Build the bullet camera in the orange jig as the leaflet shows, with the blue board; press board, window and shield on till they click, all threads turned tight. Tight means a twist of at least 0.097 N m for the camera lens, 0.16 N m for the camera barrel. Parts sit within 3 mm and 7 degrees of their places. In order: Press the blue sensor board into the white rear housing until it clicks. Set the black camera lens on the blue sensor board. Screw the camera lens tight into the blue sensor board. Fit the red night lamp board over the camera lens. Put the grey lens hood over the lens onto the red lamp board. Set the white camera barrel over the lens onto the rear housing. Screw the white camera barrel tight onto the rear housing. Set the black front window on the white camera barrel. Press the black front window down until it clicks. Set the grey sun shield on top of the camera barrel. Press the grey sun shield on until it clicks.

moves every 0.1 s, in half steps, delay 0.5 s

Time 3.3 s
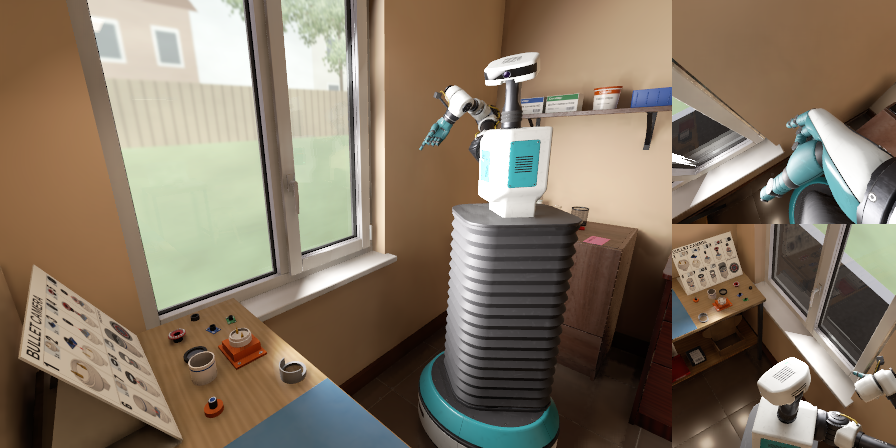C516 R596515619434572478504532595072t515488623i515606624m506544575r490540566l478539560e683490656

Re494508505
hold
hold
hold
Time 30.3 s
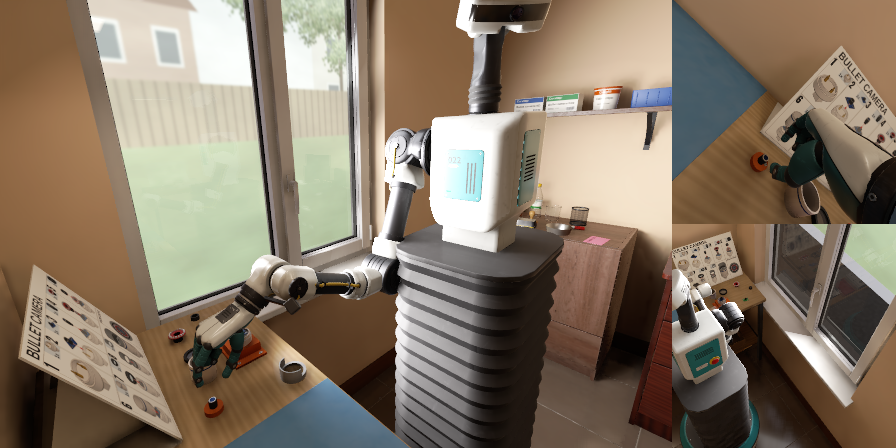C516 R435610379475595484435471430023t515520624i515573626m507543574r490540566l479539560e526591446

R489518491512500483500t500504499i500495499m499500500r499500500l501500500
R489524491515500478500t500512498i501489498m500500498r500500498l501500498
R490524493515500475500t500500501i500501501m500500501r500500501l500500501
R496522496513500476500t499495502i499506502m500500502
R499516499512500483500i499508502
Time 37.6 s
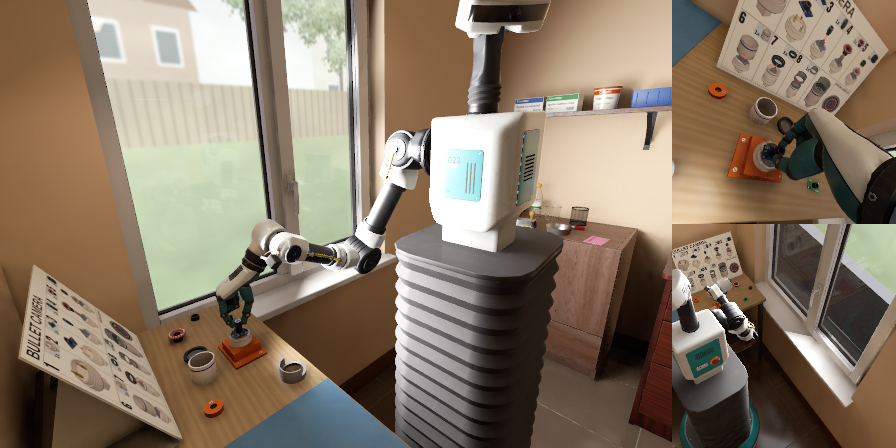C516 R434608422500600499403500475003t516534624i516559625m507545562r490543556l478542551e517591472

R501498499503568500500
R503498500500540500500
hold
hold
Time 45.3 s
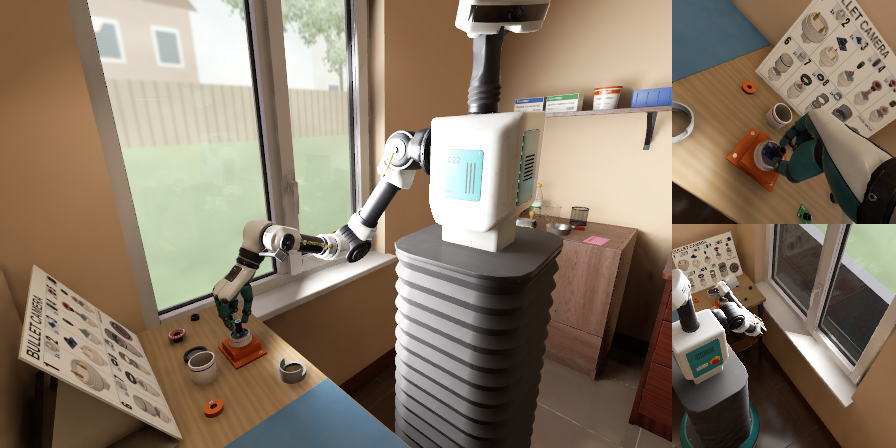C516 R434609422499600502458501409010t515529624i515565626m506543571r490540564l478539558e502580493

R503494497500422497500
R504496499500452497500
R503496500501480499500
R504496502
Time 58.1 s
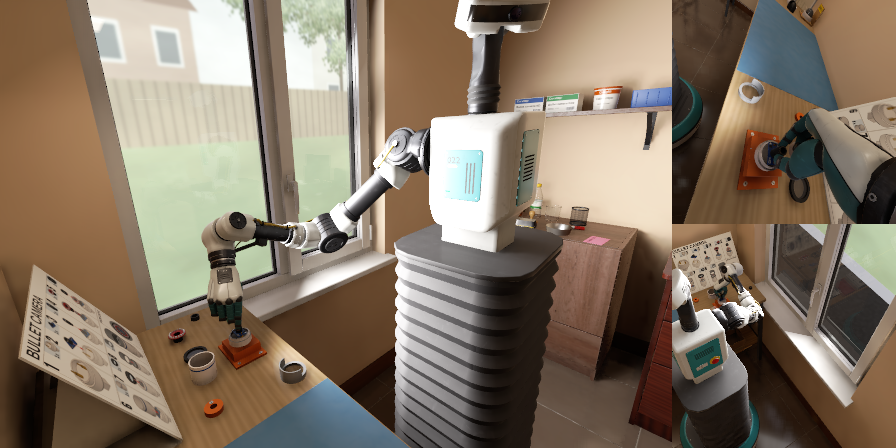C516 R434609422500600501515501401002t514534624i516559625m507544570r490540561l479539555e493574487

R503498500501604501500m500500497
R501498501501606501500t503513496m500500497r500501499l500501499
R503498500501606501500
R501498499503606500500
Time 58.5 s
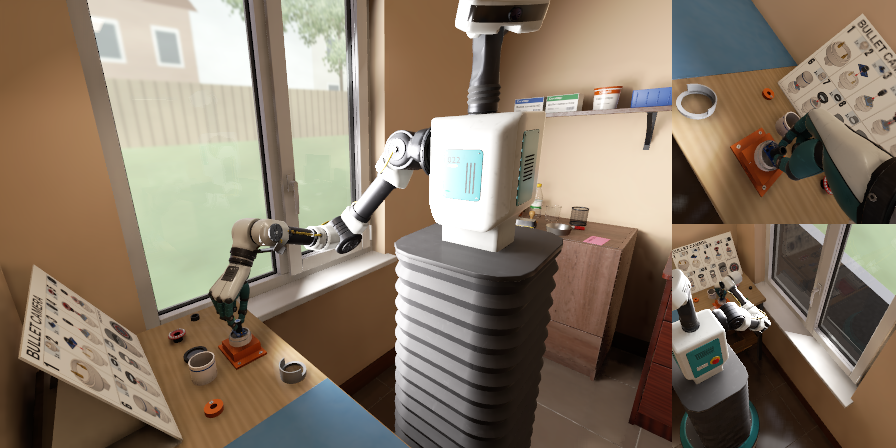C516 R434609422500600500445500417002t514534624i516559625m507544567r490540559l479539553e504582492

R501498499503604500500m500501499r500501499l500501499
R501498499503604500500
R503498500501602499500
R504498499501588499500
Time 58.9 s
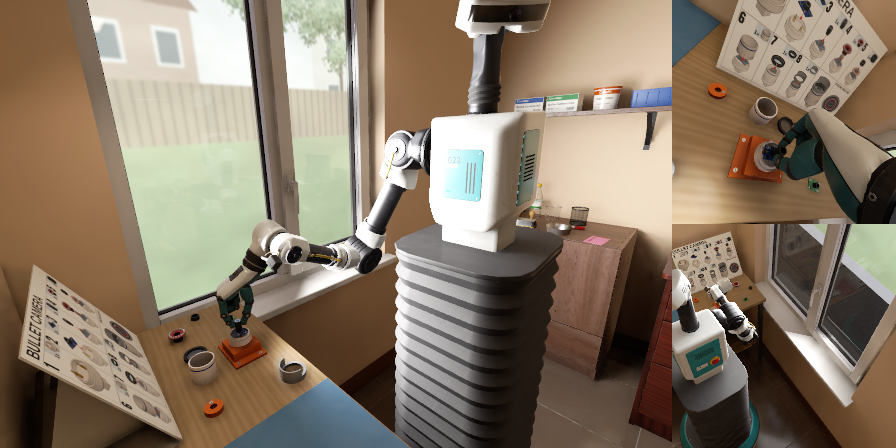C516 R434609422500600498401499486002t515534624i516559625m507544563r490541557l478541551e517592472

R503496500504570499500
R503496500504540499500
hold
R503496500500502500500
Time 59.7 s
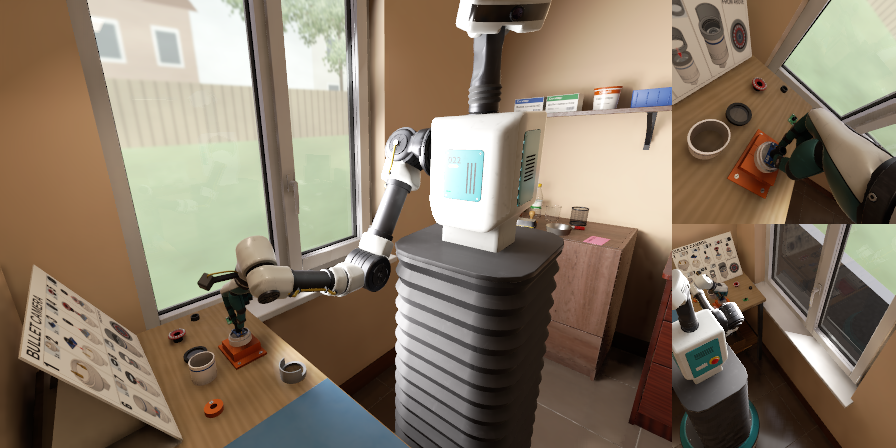C516 R433609422500600500432500574003t515534624i516559625m507545562r490542556l478542551e515587444

R503496500500486500500t500498500i500502500
R503496500500472500500t500496500i500504500
R503498500500440500500
R503496500500410500500
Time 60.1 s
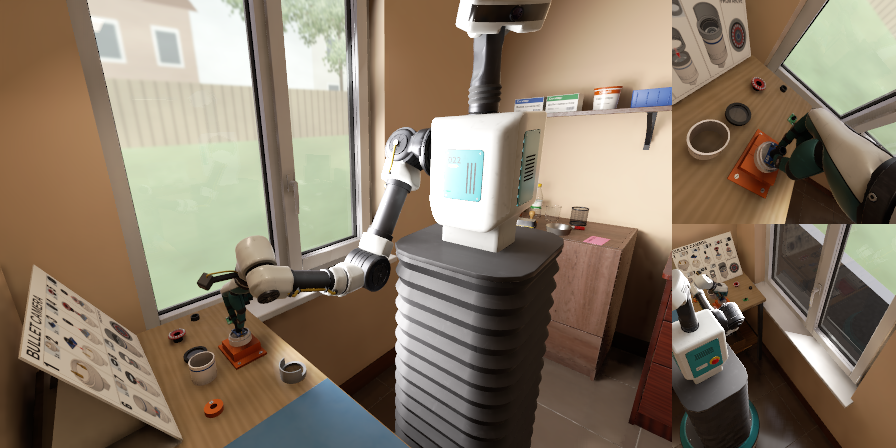C516 R434609422500600500431500573004t515534624i516560625m507545562r490542556l478542551e515587444

R503496500500396500500
R503496500499392501500m500499503r500499502l500499502
R501496499499390501500t500499500i499501500m500499504r500499504l500499503
R503496497500392500500m500499508l501498506
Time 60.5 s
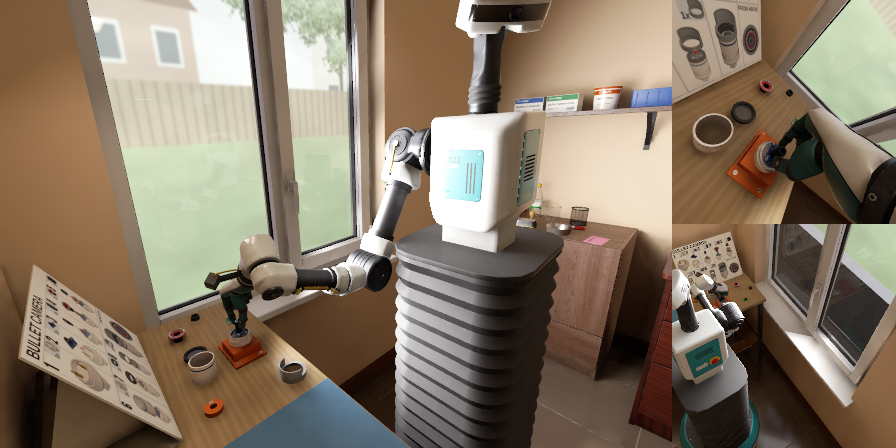C516 R433609422500600500412500548010t515530624i516563626m507545562r490542556l478542551e518589448

R503496497500392500500m499500505r500499506l500499504
R503496497499394499500l500500503
R503496497499396499500m500500502r500499504l500500502
R504496499499392499500m500500502
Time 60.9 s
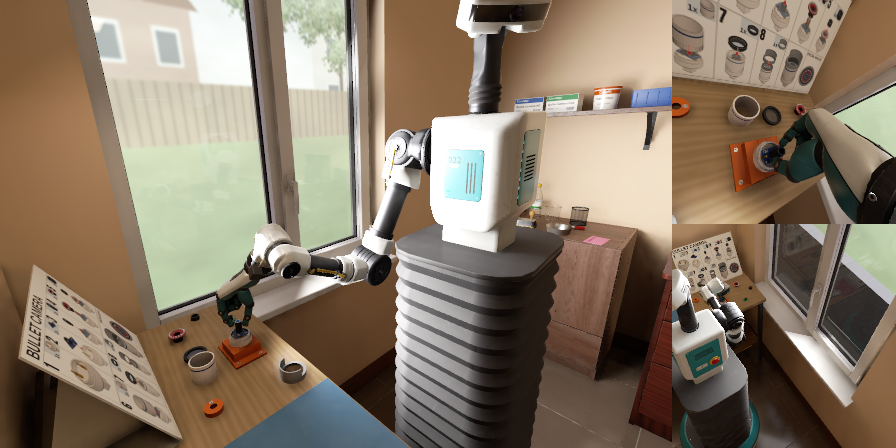C516 R433609422500600501404500473010t515529624i515565626m507544566r490541559l478541553e517592469

R503496497499392499500m500500502r500500502l501499502
R501496499499396499500m500500502
R501496499499396499500m500500502
R501494499499392499500m500500502l500500501
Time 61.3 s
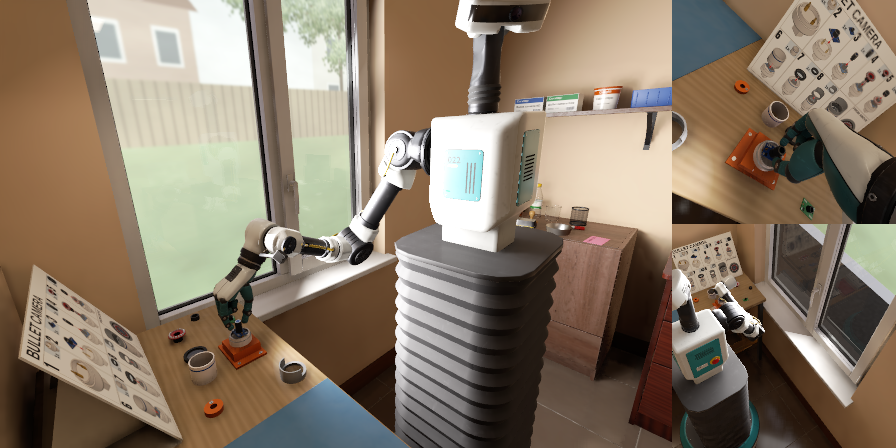C516 R434609422500600502449501414010t515529624i515565626m506543570r490540564l478540558e506583490

R503494497499404499500m500500502
R503494497500422497500
R504496499500454497500
R504494499501480499500
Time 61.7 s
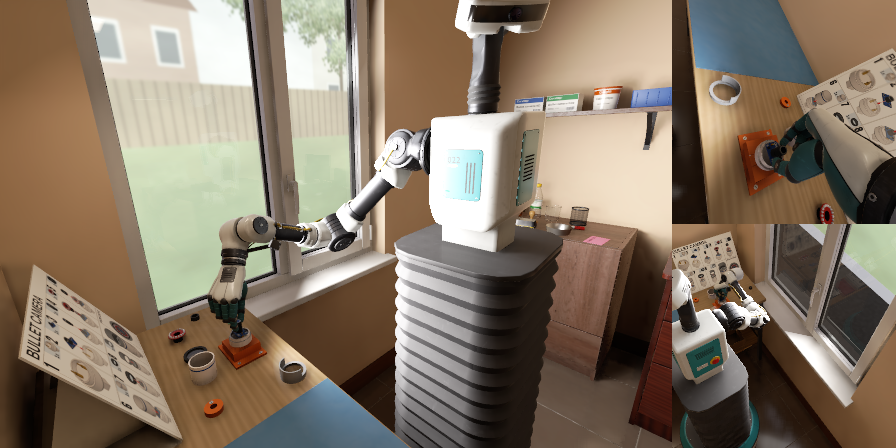C516 R434609422499600501522501403010t515529624i515565626m506543573r490540566l479539559e493575488

R504496502
R503496500500500500500
hold
R503496500
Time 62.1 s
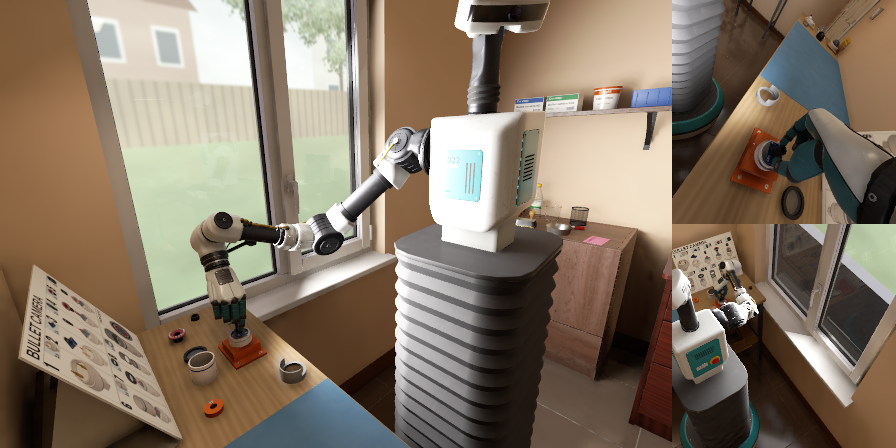C516 R434609421500600500564500423010t515529624i515565626m507543574r490540566l479539560e486571472

Rt500504500i501494500
hold
R504496502500502500500t500504500i501494500
Rt500504500i500496500
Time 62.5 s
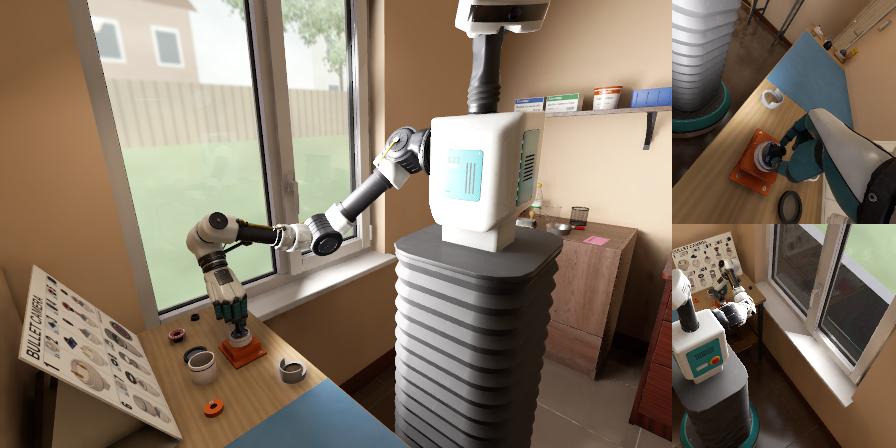C516 R434609421500600500565500424010t515529624i515565626m507543574r490540566l479539560e486571471

R501498501501504501500t500502500i500496499
R503498500500510500500t501507498i501491497m500500498r500500498l500500498
R503498500500520500500t502512496i503485494m500500497r500500497l501500497
R501496501500534500500t502513495m500500497
R501496501500554500500t502515496i502485495m500500497r500500497l501501497
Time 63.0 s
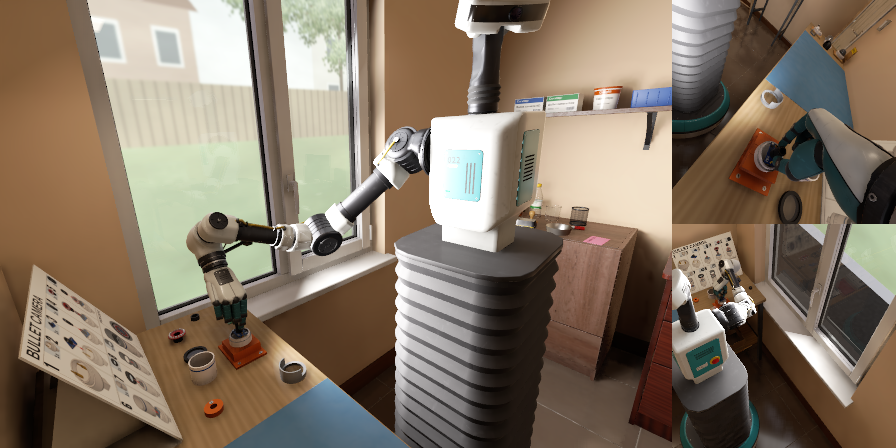C516 R434609422500600500564500423005t515532624i516560626m507543574r490540566l479539560e486571472

R501498501500580500500m500500497r500500497
R503498500499596501500t502514496m500500497l500500498
R503498500499602501500m500500497r500500497l500500498
R503498500499604501500
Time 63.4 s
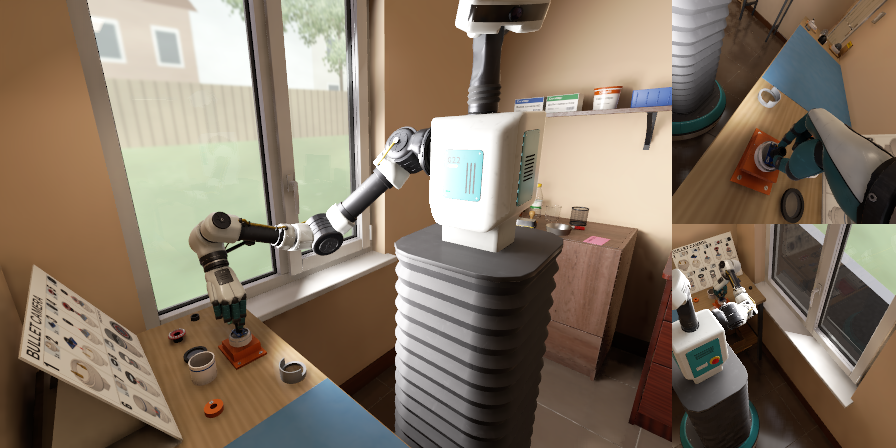C516 R434609421500600500553500415003t514533624i516558625m507543572r491540563l479539557e488572476

R503498500499604501500m500500497r499501497l500501498
R501498499500604500500
R501498499501604501500m500500497l500501498
R501498499501604501500
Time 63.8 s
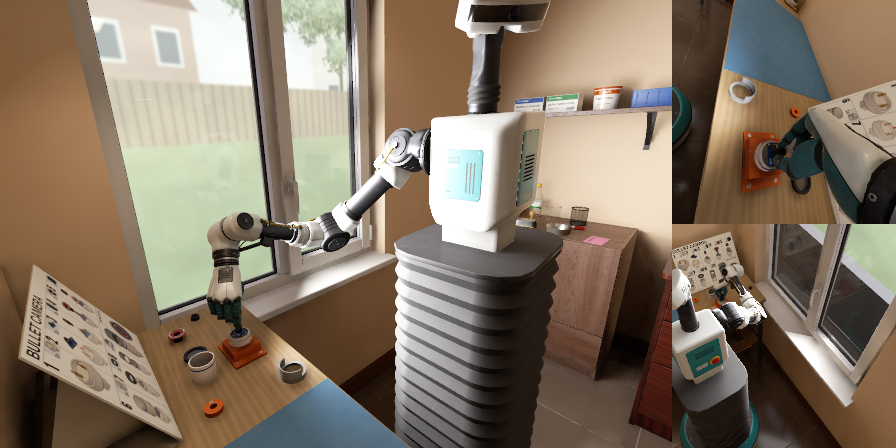C516 R434609422500600500501500400003t514534624i516559626m507544569r491540561l479540555e496576492

R503498500501606501500m500501498r500501499l500501499
R503498500501604501500
R503498500503604500500
R503498500503604500500r500502499
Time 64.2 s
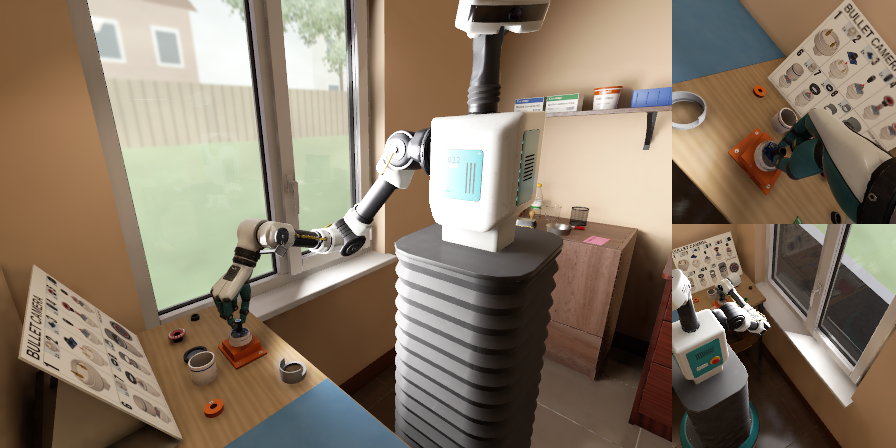C516 R433609422501600499427500432003t515533624i516558626m507544565r490541558l478541552e509585487

R501500499503604500500
R503498497503598500500
R504498499501582499500
R503498500500560500500
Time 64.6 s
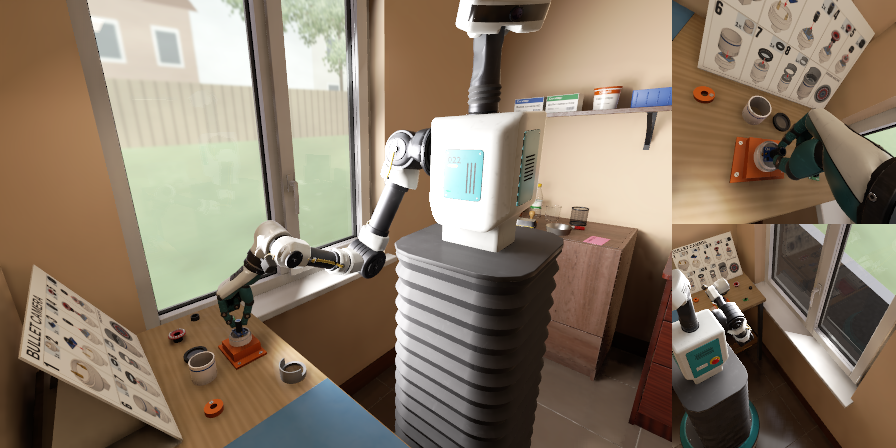C516 R434609422500600499400500500003t515533624i516558626m507545563r490541557l478542551e519592464

R503498500501532501500
hold
hold
R503496500501496499500t502513496i502488496
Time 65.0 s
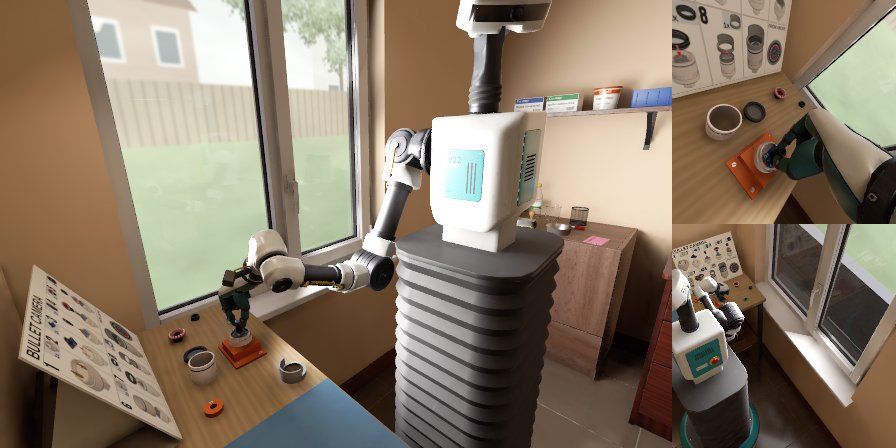C516 R434609422500600499423500563003t515533624i516558626m507545563r490543556l478542551e517589446

R503496500501494499500t501505499i501495499
R501496501500486500500t500499500i500501500
R501496501499472501500t500497500i500502500
R503496500500440500500t499496500i499504500
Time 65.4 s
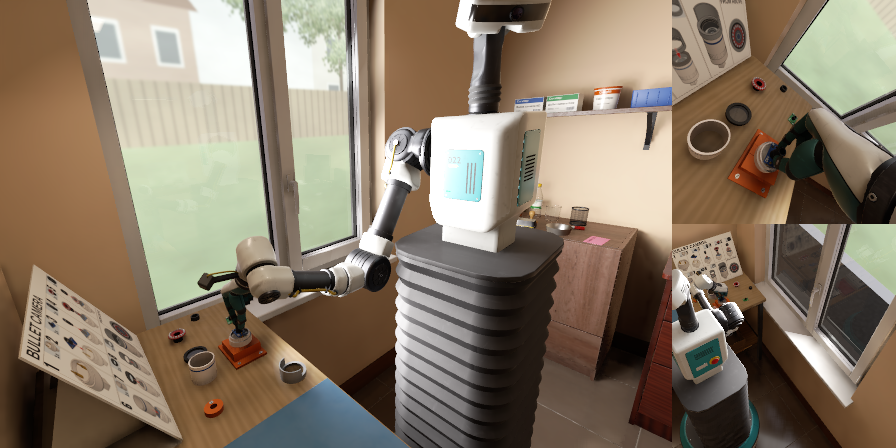C516 R434609422499600500433500574004t515533624i516558626m507545563r490543556l478542551e515587444

R503496500500410500500t500495499i499507499m500500502r500498504l501498502
R503496500500394500500t500497500i499505500m500499507r500499503l500499502
R503496500500392500500t501500500i500503500m500500505r500498507l500498505
R501496499499392501500m500500503l500500504
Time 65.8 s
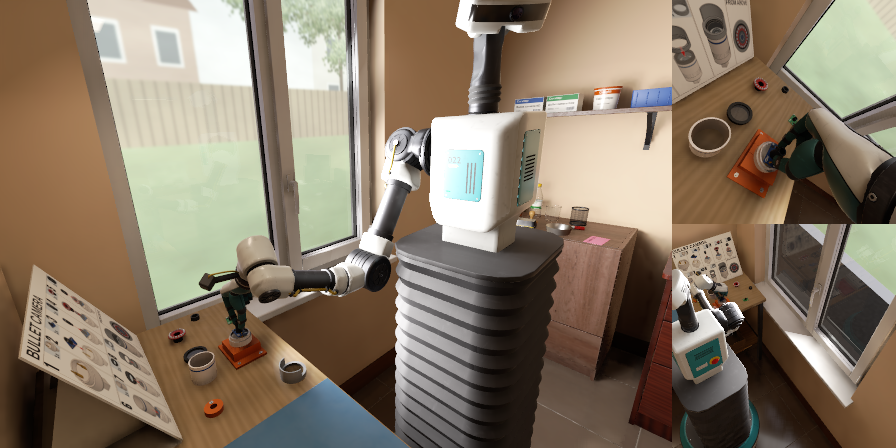C516 R433609422500600500427500568006t515531625i516559626m507545563r490543556l478542551e517588446

R503496497499392501500t500502500m499500502r500500504l500499502
R503496497500392500500r500500502l500500502
R503496497499394499500m500500502r500500502
R503496497499394499500m500500502
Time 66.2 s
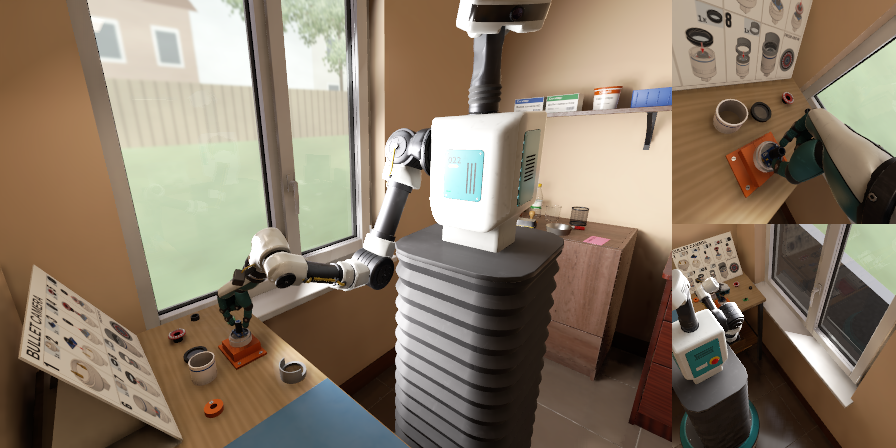C516 R434609422500600501401500511013t515527624i515566626m507544568r490542559l478541553e519592463

R503496497499394499500m500500502l501500501
R500494497499396499500m500500502r500500501l501500501
R501494499499396499500m500500502
R501496499499396499500m500500502l500499501
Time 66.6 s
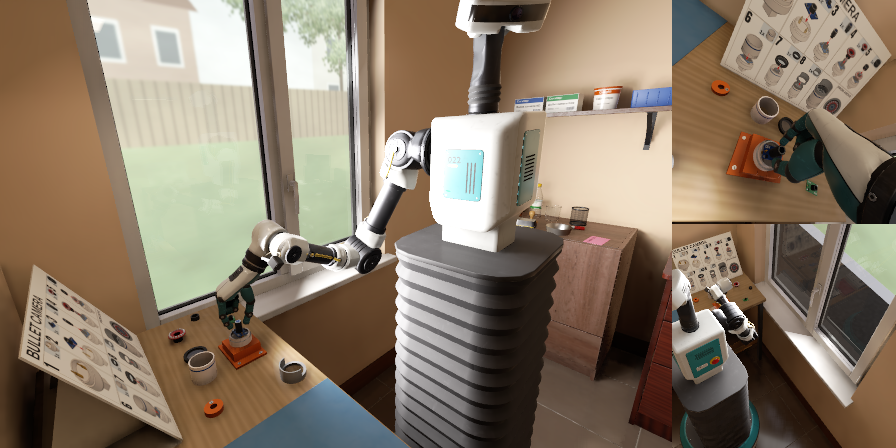C516 R433609422499600502421500438011t515529624i515566626m506544570r490541564l478540557e509586487

R501496499499392499500
R503494497500404497500
R503494497500422497500
R504494499500454497500
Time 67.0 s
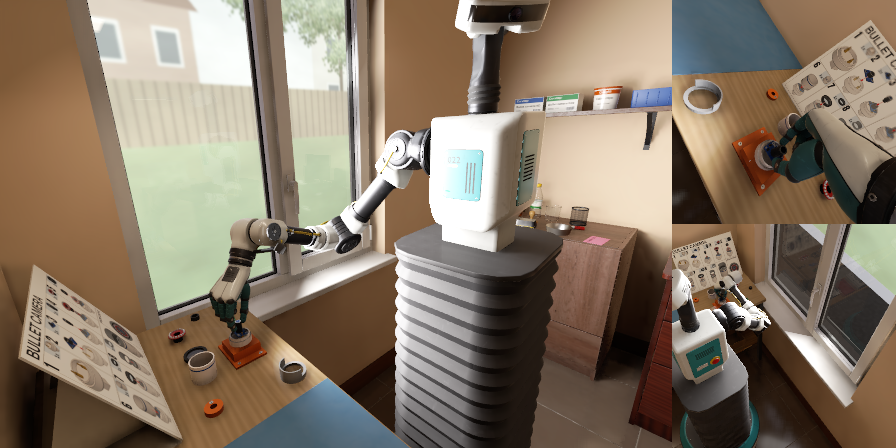C516 R434609422499600501485501401011t515529624i515566626m506544572r490541566l479540558e496576491

R503494500501480499500
R504496502
hold
R503496500500502500500
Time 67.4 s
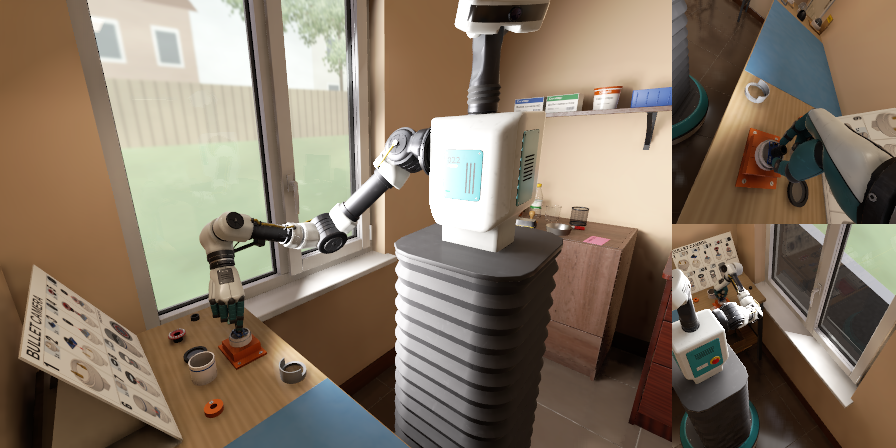C516 R434609422499600500558500419011t515529624i515566626m506544574r490541566l478539559e487572474

hold
hold
Rt500505500i500493500
hold
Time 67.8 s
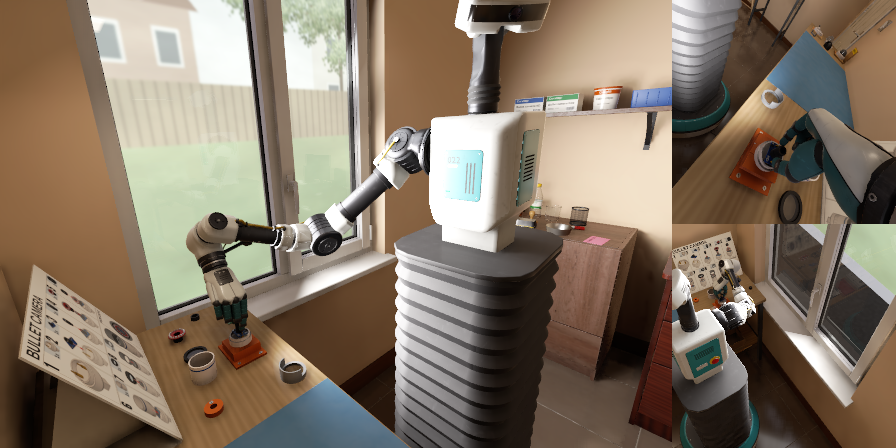C516 R434609422500600500565500424011t515529624i515566626m506544574r490541566l478539559e486571471

R503496500500502500500t500505500i500493500
R503496500500504500500t500505500i500498499
R503496500500508500500t500504499i501493498r500500499
R503496500500514500500t501509497i502488496m500500497r500500497l501501498
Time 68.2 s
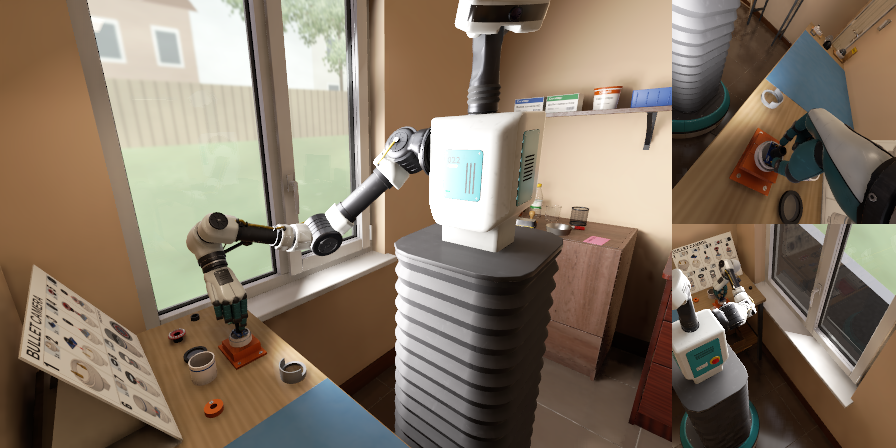C516 R434609421500600500565500424007t515531624i515562626m506544574r490541566l478539559e486571471

R503496500500530500500t502514495i503483494
R503498500500548503500i503485495m500500497r500500497l501501497
R503498500500572503500t502515495i503485495m500500497r500500497
R503498500500592500500m500500497r500500497l500500498
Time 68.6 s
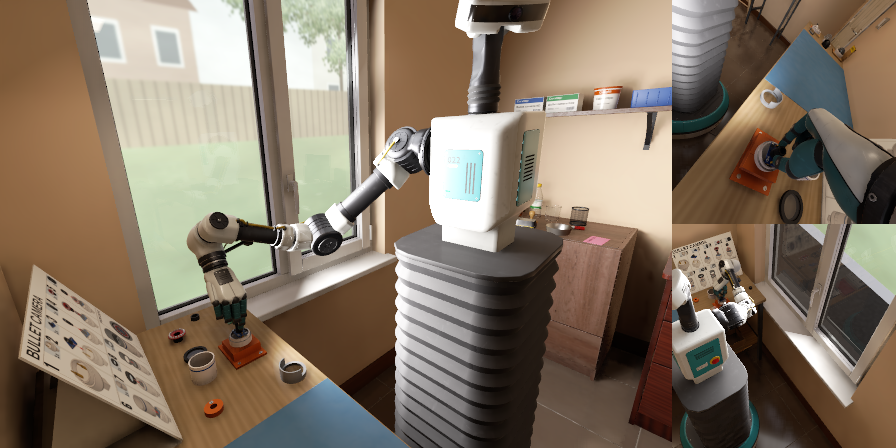C516 R434609421500600500561500421004t515533625i515560626m506544574r490541566l479539559e486571472

R501496501500602500500m500500497r500500497l500500498
R501496501499604501500
R503498500499604501500t504514495i501484494m500500497r500500497l500501498
R503498500499604501500
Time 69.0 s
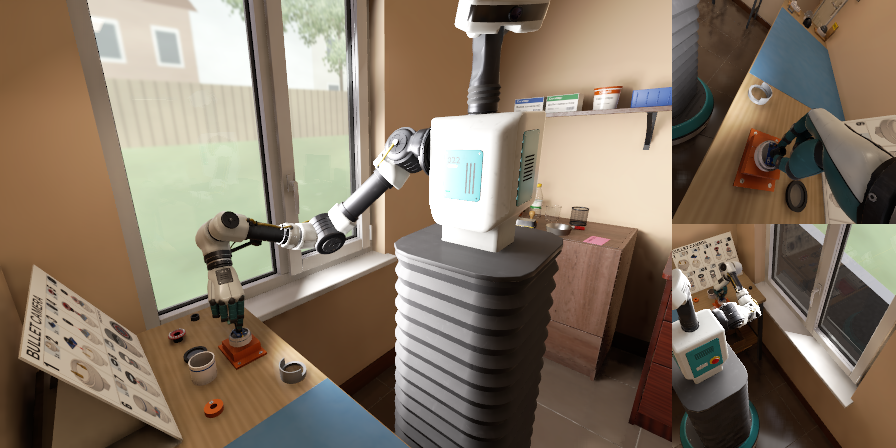C516 R434609421499600501533501406003t514534624i517559626m506544570r490541562l479540556e490573482

R501498499500604503500m500500497r500501498l500501498
R501498499501604501500
R503498500501604501500
R501498501501604501500t504515495i502486495m500501498r499501499l500501499
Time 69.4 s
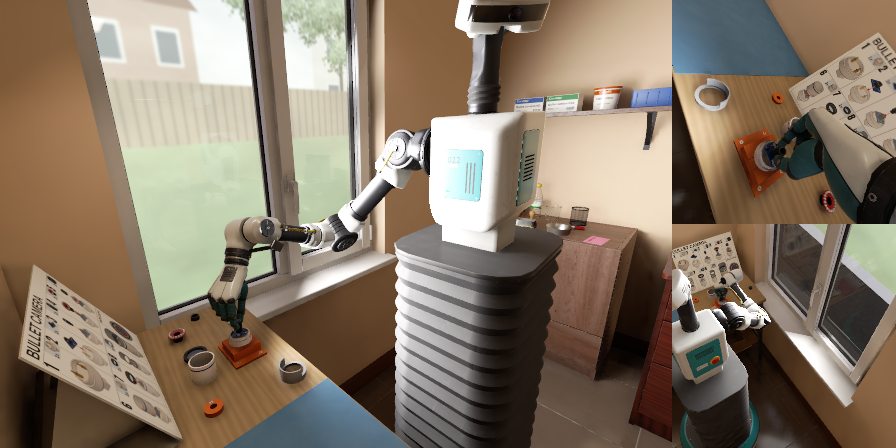C516 R434609422500600500461500408002t514534624i517559626m506544567r490540559l479540554e501579493

R503498500503606500500
R503498500501606499500
R503498500501606499500r500501499
R503498500503602500500
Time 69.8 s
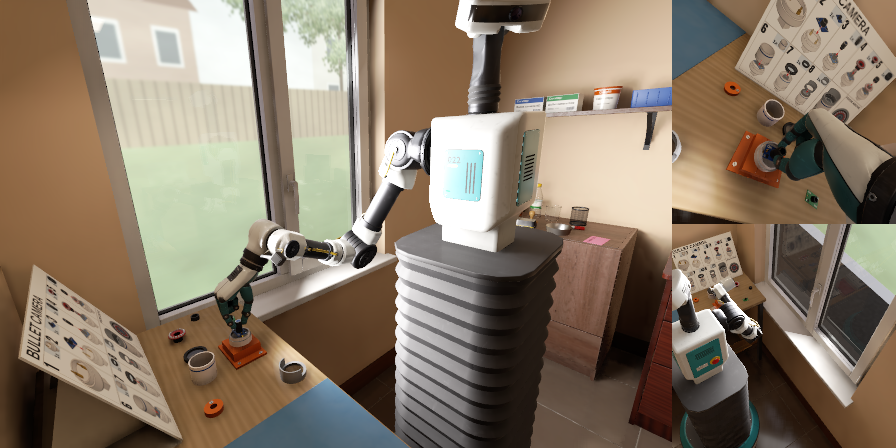C516 R434609422500600499406499467003t514533624i516558626m507544564r490541557l478541552e514590478

R504498499503586500500
R504498499503568500500
R503496500501540499500
hold
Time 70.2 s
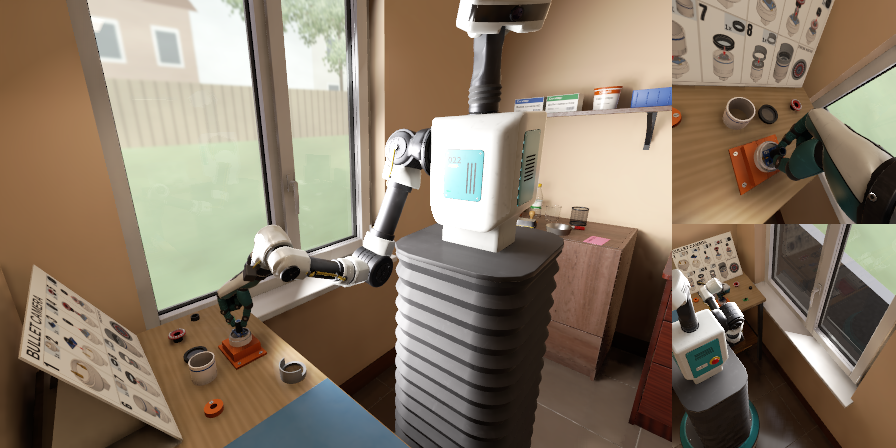C516 R434609422500600498408501540003t515533624i516558626m507545563r490542556l478542551e519592455

hold
hold
R503496500501498501500t502508498i501493498
R501496499500494500500t499500500i500499500
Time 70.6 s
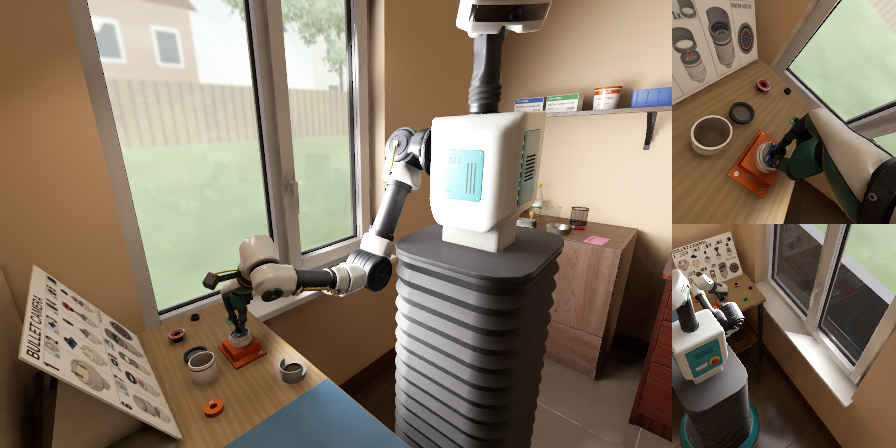C516 R434609422500600499432500574003t515533624i516558626m507545563r490543556l478542551e516587444

R503496500500486500500t500498500i500502500
R503496500500472500500t500496500i499504500
R503498500500440500500t500496499i499506499m500500502r500499502l500499501
R501496499500410500500t500496500m500497504r500497503l501498505
R503496500501396501500t501499500m500500505r500498506l500499503
